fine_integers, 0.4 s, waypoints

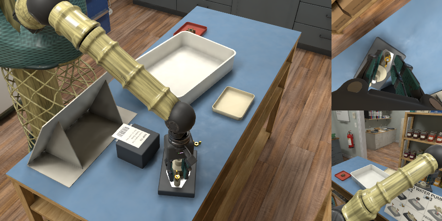R 735 -765 92, 0 0 -100, -95 -33 0, 34. Base. Camera 799 -1484 989, -11 74 -67, 99 14 0
73507,-76543,9199,-25560,18229,23,3397,0,0,0

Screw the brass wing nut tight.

73440,-76746,9995,-30266,8285,75,3400,-1,-5,-3
